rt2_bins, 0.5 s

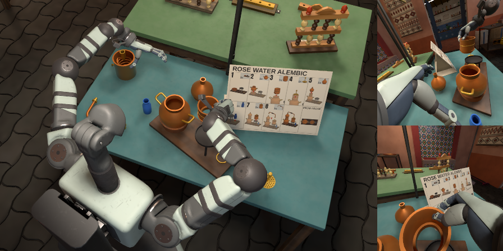R 561 -72 257, 32 61 -72, 87 -49 -3, 0, tips 12 36 104, 17 46 104, 7 47 104, -10 44 102. L 573 264 236, -34 -46 -82, -67 73 -13, 81, tips 13 31 89, 18 -110 90, 3 -110 91, -11 -111 88. Base. Camera -186 -435 1427, 44 29 -85, 57 -82 1

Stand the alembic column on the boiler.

0 122 218 127 128 127 134 255 128 128 128 128 128 128 128 128 128 128 128 128 128 129 128 128 128 128 1 128 128 128 128 128 128 128 128 128 128 128 128 128 128 128
